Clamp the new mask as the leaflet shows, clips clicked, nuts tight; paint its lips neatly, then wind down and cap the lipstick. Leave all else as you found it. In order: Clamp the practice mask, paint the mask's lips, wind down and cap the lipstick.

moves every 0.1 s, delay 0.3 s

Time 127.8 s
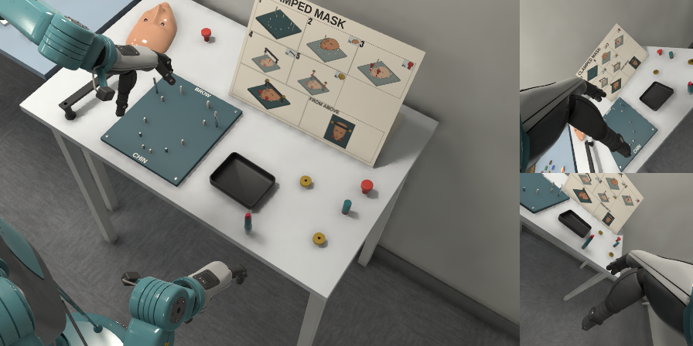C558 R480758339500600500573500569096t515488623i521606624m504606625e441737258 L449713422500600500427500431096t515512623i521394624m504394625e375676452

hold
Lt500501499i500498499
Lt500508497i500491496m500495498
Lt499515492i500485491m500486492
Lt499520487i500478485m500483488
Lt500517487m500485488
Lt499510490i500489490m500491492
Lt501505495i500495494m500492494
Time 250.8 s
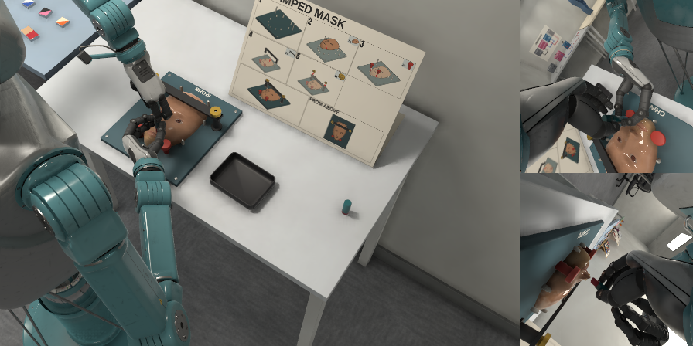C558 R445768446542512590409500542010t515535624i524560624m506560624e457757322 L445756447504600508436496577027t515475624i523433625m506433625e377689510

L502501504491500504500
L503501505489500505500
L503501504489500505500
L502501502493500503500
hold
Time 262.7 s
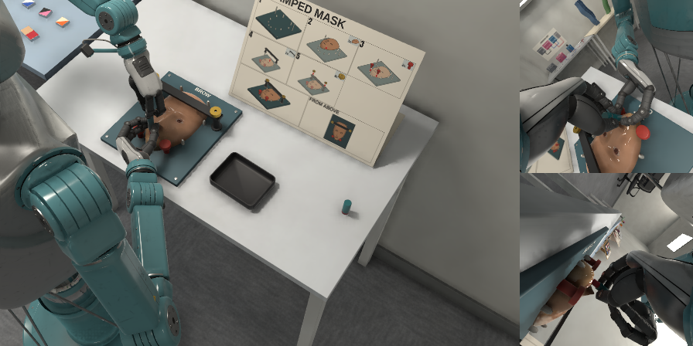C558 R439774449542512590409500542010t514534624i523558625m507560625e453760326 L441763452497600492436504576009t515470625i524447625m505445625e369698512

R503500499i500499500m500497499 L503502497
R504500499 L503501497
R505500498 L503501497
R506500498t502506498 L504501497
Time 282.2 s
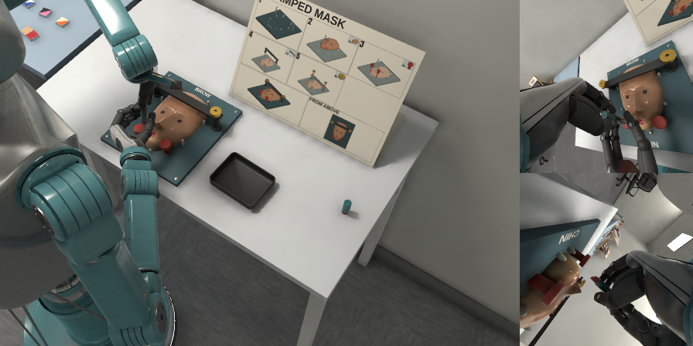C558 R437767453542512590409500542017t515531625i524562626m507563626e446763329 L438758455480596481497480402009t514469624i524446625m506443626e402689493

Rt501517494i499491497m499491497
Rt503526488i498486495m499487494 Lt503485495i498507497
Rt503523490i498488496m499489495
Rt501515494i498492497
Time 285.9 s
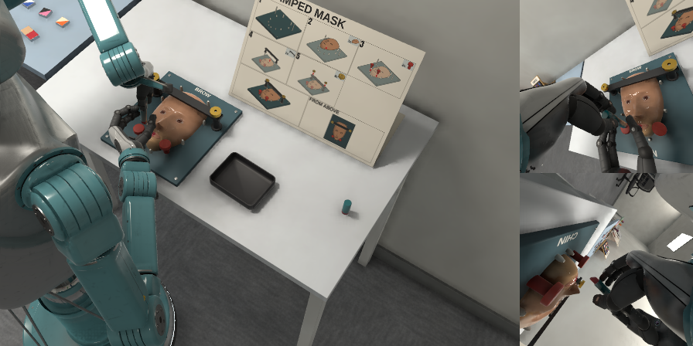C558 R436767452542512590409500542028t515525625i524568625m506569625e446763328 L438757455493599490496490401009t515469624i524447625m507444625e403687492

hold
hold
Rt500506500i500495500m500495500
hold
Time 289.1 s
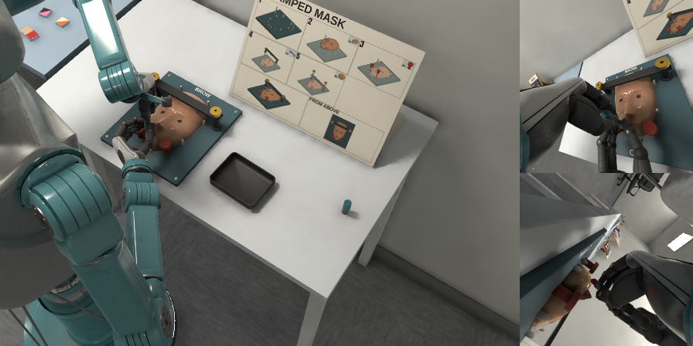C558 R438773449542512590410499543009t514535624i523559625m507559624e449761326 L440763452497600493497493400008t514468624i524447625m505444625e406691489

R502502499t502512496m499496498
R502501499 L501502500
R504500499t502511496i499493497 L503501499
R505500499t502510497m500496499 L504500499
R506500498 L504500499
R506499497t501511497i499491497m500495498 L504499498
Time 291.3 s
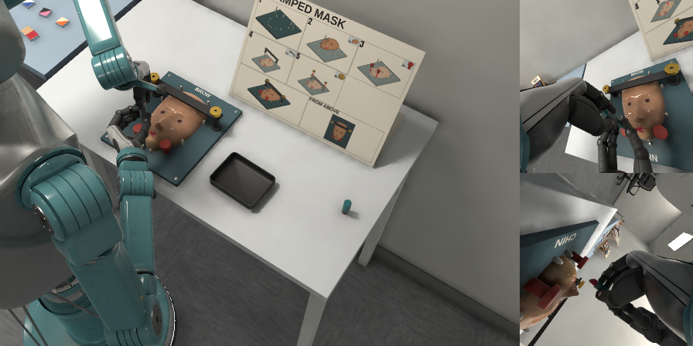C558 R436767452543512590410500543009t515535624i523559625m507560625e444764328 L437757456497600493496493400008t514469624i524447625m505444625e403687492

R505510494 L505510494
R507513493 L506513493
R506513493 L506513494
R504509496 L504509496
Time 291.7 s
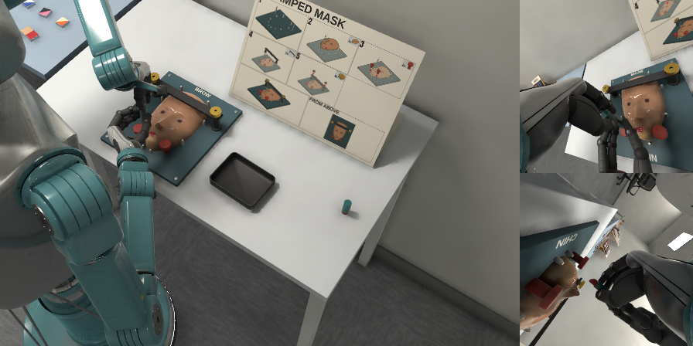C558 R436768452542512590410500543010t515535624i523559625m507560624e445763328 L438758455497600493497493400008t514469624i524447625m505444625e403687492

R501506498 L501506498
hold
hold
Lt501485496i498506498
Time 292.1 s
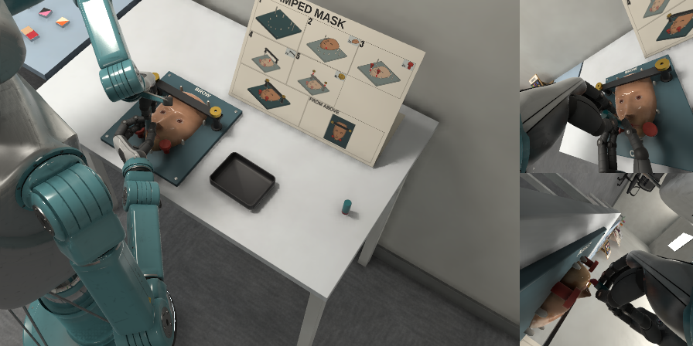C558 R438773449542512590410500543009t515535624i523559625m507560624e450761326 L440763453497600493497493400008t514468624i524447625m505444625e406691489

R501502500
hold
R502502500 L501502500
hold
R503501500 L502501500
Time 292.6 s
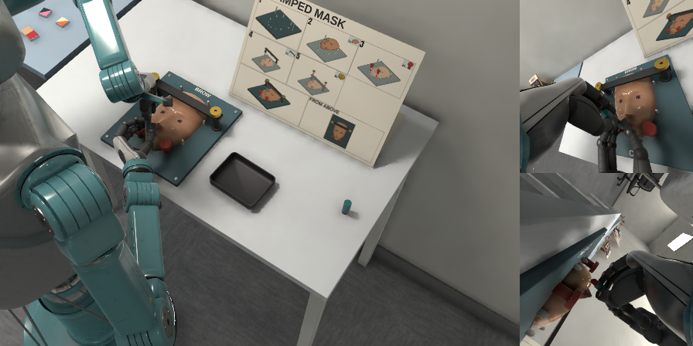C558 R438773449542512590410499543009t515535624i523559625m507559624e450761326 L440763452497600493497493400008t514468624i523447625m505444625e406691489

R504500500 L502501499
R505500499 L503500499
R505500499 L503500499
R506500498 L503500498
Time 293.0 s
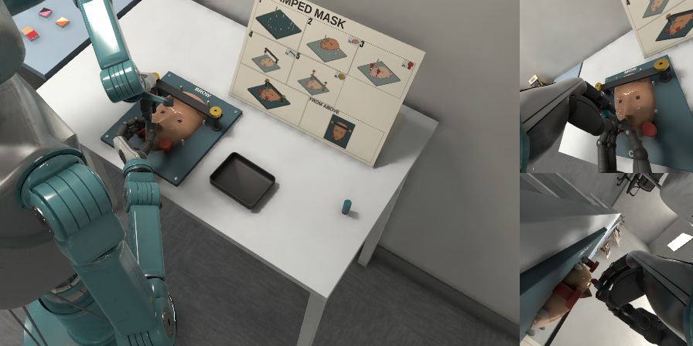C558 R438773449542512590410499543009t515535624i523559625m507559624e451761326 L441763452497600493497493400008t514469624i523447625m505444625e406691489

R506500497 L503500497
R506501497 L503500497
R506501497 L503500497
R505499498 L502499498
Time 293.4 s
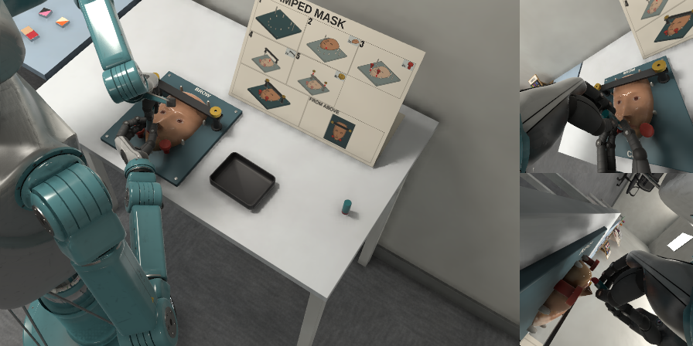C558 R439772449542512590409499542009t516536623i523561625m507560625e452760325 L442763452497600493497493400008t515469624i523447625m505444625e407691488

R503497500 L500496500
R496493505 L495493505
R490490509 L490490510
R487489511 L487490512
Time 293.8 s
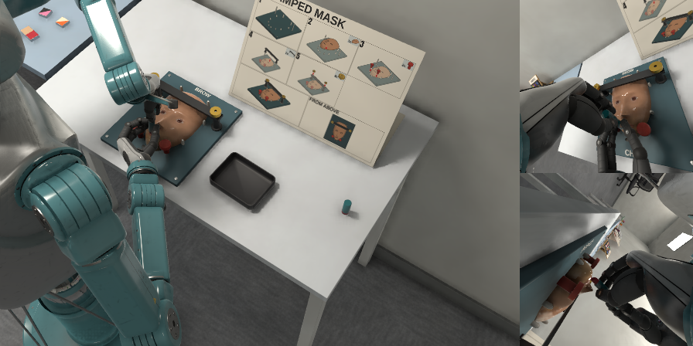C558 R441772448542512590410500543009t516536624i523560625m507560625e453760324 L443762451497600493497493400008t515469624i523447625m505444625e408691487

R488490510 L488490510
R493494506 L492494506e494492505
R497498502
hold
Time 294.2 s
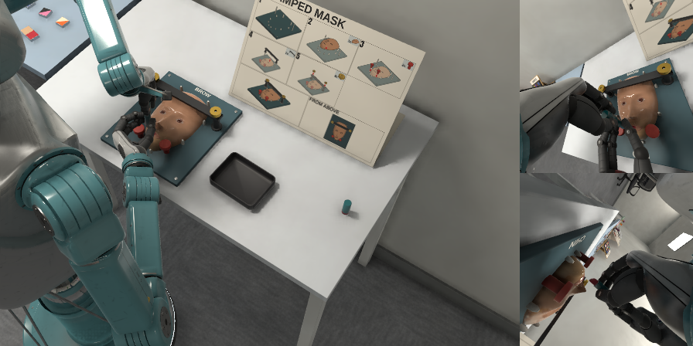C558 R437768451542512590410500543009t516536624i523560625m507560625e446763328 L439758454497600493496493400008t515469624i523447625m505444625e403688492

R500500500
R501501500 L501501500
R504504497 L504504497
R507508494 L507509494
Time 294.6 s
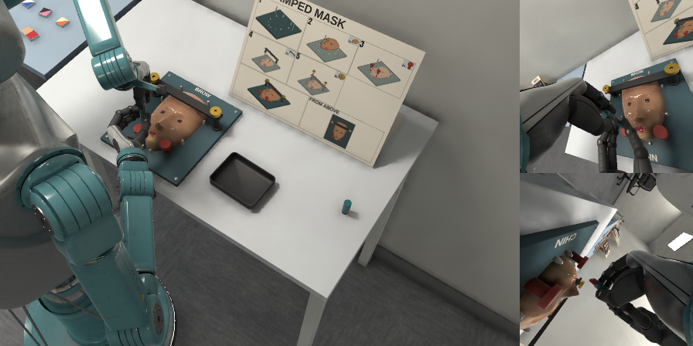C558 R436767452542512590410500543009t515536624i523560625m507560625e445763329 L437757455497600493497493400008t515469624i523447625m505444625e403687492

R508511492 L508511492
R508511493 L508511493
R505508496 L505508496
R502505498 L502505499
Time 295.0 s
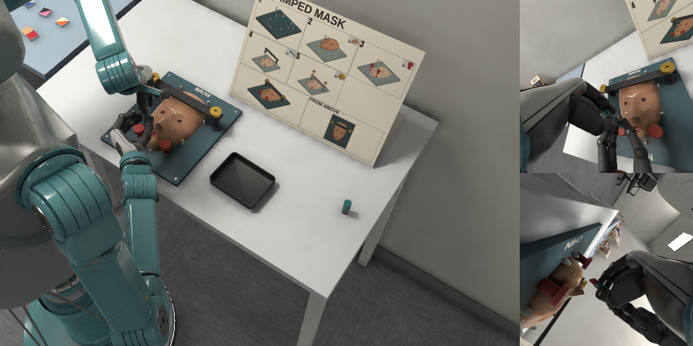C558 R438770451542512590410500543009t516536624i523560625m507560625e448762327 L439760454497600493497493400008t515469624i523447625m505444625e404688491

hold
R500502500
hold
hold
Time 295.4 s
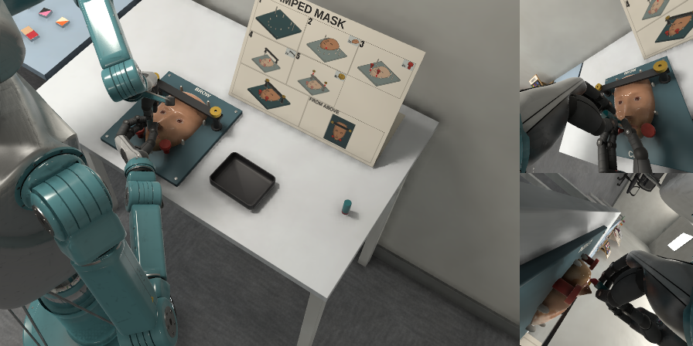C558 R439772449542512590410500543009t515536624i523560625m507560625e451760325 L441762452497600493497493400008t515469624i523447625m505444625e406690489

L499502500
L500502500
R502501499 L501501499
R503501498 L503501498
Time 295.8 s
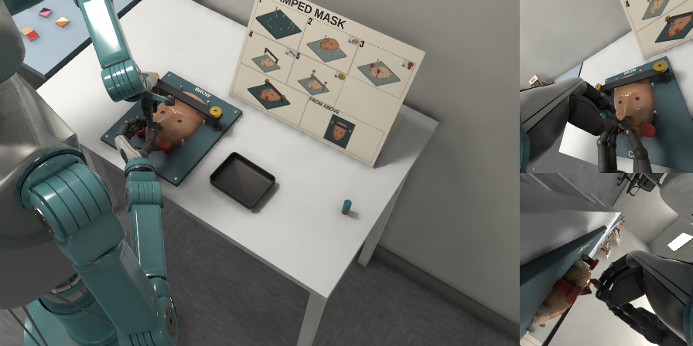C558 R439772449542512590410499543009t515536624i523560625m507560624e451760326 L441762452497600493497493400008t514469624i523447625m505444625e406690489

R504501498 L503501498
R504501497 L503501498
R504501497 L502501498
R504500497t501511497i499489497m499496499 L502500498
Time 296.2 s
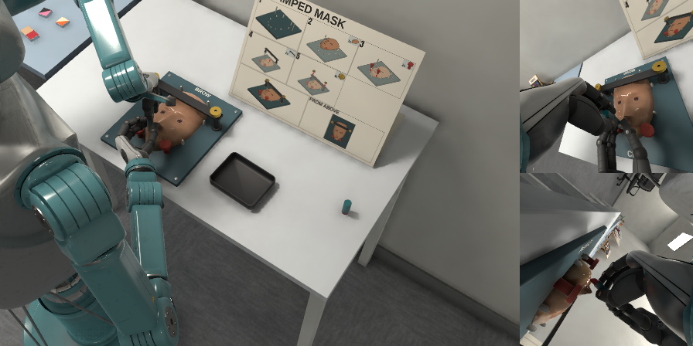C558 R440772449542512590410499543009t515536624i523560625m507560624e452760325 L442762452497600493497493400008t514469624i523447625m505444625e407690488

R503497498 L501497499
R500494502 L498494502
R493492507t501511496i498492497e485507506 L492492507
R488491510t501509497i498494498m500497499e480510509 L488491510
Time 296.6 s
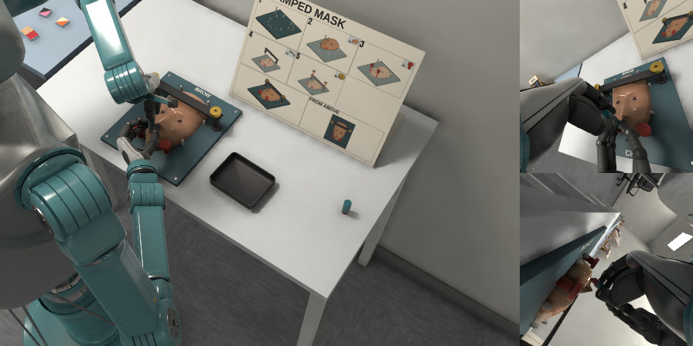C558 R441772448542512590410499543010t516535624i524560625m506560625e453759324 L443762451497600493497493400008t514469624i523447625m505444625e408691487

R487490510t501507498m500498500e480509510 L487491511
R491492508i499495498m500499500e485506508 L490493508
R496496504 Lt500484495
Rt501506498i500495498 L499500501
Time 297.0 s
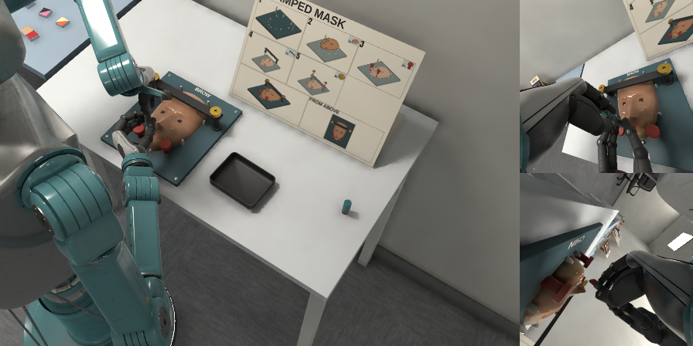C558 R437768451542512590410500543010t515535624i523559625m506560625e446763327 L439758455497600493496493400008t515469624i523447625m505444625e404688491

hold
R500500500
R502502498t501508498i499494498m500498499 L502502498
R507506494t502509498m500497499 L507506493
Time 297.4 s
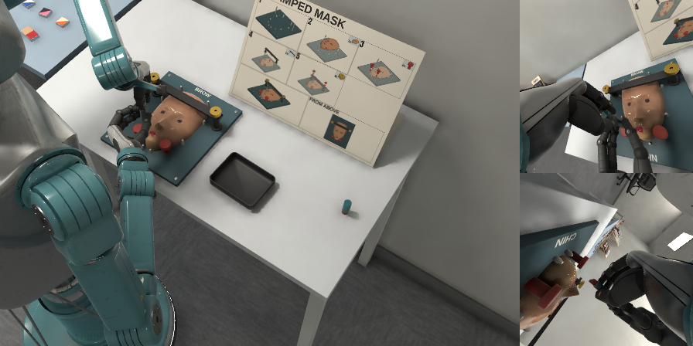C558 R436767452542512590410500543011t515534624i524559625m506560625e444763329 L438757456497600493496493400008t514469624i523447625m505444625e403687492

R511509490t502509497i499493498 L511509490
R513510488 L513510489
R513510488 L513510489
R512510489t501508498i498494498 L512510489
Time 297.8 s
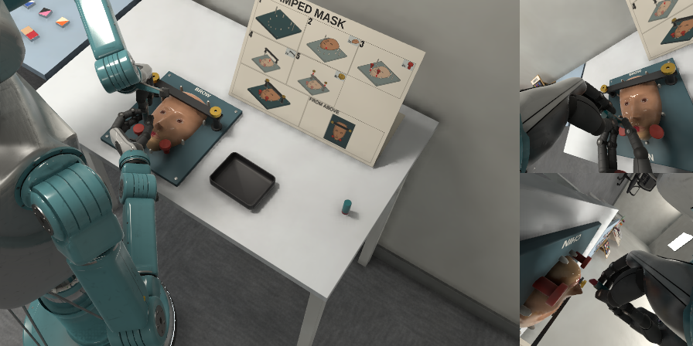C558 R438769450542512590410500543010t516535624i524559625m506560625e448762326 L440759453497600493497493400008t514469624i523447625m505444625e405689490

R509508492 L509508492
R505506496 L504506496e503508496
hold
R501503500
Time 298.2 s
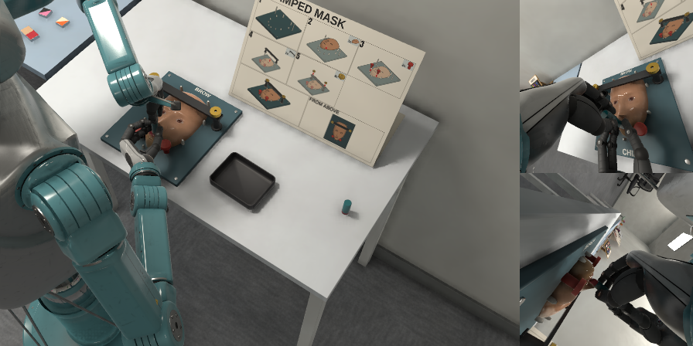C558 R443773446542512590410499543010t516535624i524559625m506560625e456758322 L445763449497600493497493400008t514469624i523447625m505444625e409692485

hold
Rt502506498m500498499
hold
R500502500
R499501501t502507498 L498503501
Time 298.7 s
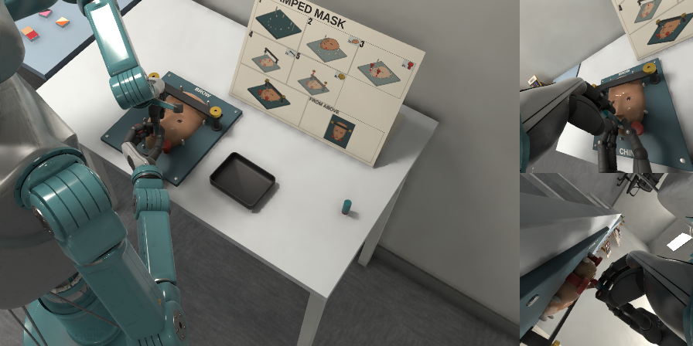C558 R443773445542512590410499543010t515535624i523560625m506560625e457757322 L445763449497600493497493400008t514469624i523447625m505444625e410693485

R497501501t502509498 L496502502
R496500502t502510497m500497499 L495501503
R495499503t502511497i499494498 L495500503
R495499503t503510497 L495500503
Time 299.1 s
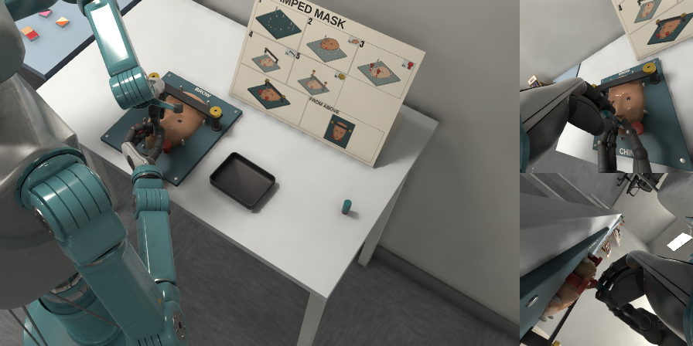C558 R443773446542512590410499543011t515534624i523559625m506560625e456758322 L445763449497600493497493400008t514469624i523447625m505444625e409693485

R495499503 L495500503
R495499503t502509497m500498499 L495500503
R496498502i500495499 L496498502
R498496501i500496499 L498496502
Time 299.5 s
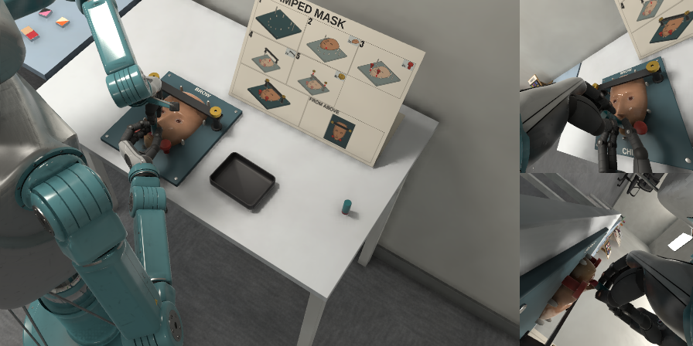C558 R441773446542512590410500543010t515534624i523558625m507559625e454759323 L443763450497600493496493400008t514469624i523447625m505444625e408693486

R497493503 L497494504
R494491508 L494492507
R491490511 L491490510
R490489512 L490490512e490487510
